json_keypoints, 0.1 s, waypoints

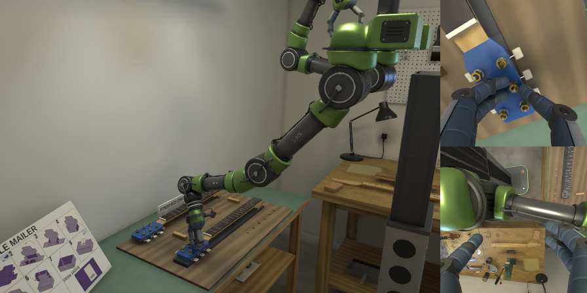R 223 -274 1747, -17 4 -98, 99 0 -17, 90, tips 0 -54 146, 12 53 147, -12 53 147. L 583 254 931, 1 0 -100, -85 53 -1, 12, tips 0 15 146, 12 -15 146, -12 -14 146. Base. Camera -156 1220 1672, 53 -81 -27, -84 -55 1
{"right": {"points": [243.4, -279.4, 1865.2, 168.6, -274.3, 1756.5, 277.0, -274.0, 1737.7], "thumb": [0.0, -54.0, 145.8], "index": [11.5, 53.0, 146.8], "middle": [-11.5, 53.0, 146.8]}, "left": {"points": [582.3, 253.7, 1050.7, 569.5, 262.4, 930.6, 597.0, 245.1, 930.8], "thumb": [0.0, 15.1, 145.7], "index": [11.5, -14.6, 146.4], "middle": [-11.5, -14.3, 146.3]}, "base": [0.0, 0.0, 0.000]}

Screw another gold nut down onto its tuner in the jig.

{"right": {"points": [242.3, -279.2, 1865.3, 168.4, -274.4, 1756.0, 277.1, -274.1, 1738.1], "thumb": [0.0, -54.3, 145.8], "index": [11.5, 52.6, 146.8], "middle": [-11.5, 52.6, 146.8]}, "left": {"points": [582.7, 253.8, 1048.7, 569.2, 248.7, 928.7, 597.3, 258.7, 928.8], "thumb": [0.0, 15.3, 144.9], "index": [11.5, -10.6, 146.4], "middle": [-11.5, -11.3, 146.3]}, "base": [0.3, -0.7, 0.000]}
